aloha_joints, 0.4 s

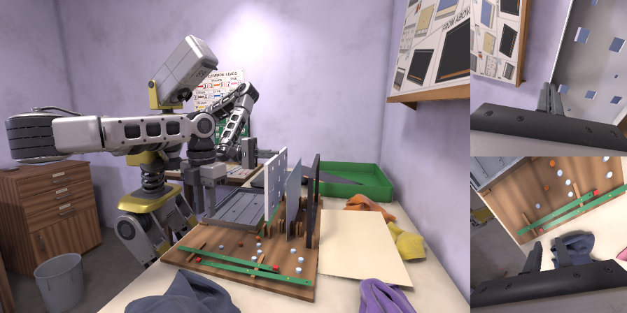R joints 129 81 -124 128 -82 90 157, 323 -322 163, 0 0 -100, 93 -36 0, 26. L joints 119 -4 -131 126 20 -103 52, 459 -8 244, 99 -10 0, 0 0 -100, 1. Torso joints 361. Base. Camera 550 -805 401, -28 94 -20, 96 28 -4
[2.078, -0.066, -2.294, 2.191, 0.349, -1.791, 0.914, 0.00, 2.259, 1.410, -2.163, 2.234, -1.437, 1.575, 2.732, 0.24, 0.361, 0.000, 0.000, 0.000]

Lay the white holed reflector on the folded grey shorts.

[2.088, -0.059, -2.286, 2.195, 0.353, -1.788, 0.906, 0.00, 2.259, 1.410, -2.163, 2.234, -1.437, 1.575, 2.732, 0.24, 0.361, 0.000, 0.000, 0.000]
